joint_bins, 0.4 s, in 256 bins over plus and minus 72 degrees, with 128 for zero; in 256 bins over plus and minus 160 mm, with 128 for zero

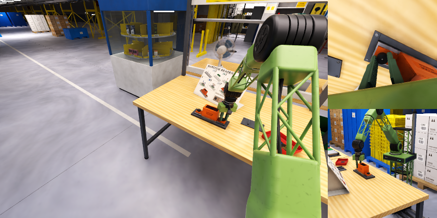R joints -7 41 99 0 40 165, 872 98 35, 0 0 -100, -37 93 0, 25. Torso joints 608. Base. Camera 22 226 666, 76 29 -58, 35 -94 0

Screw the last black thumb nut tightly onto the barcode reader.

128 128 128 128 128 128 98 128 128 128 128
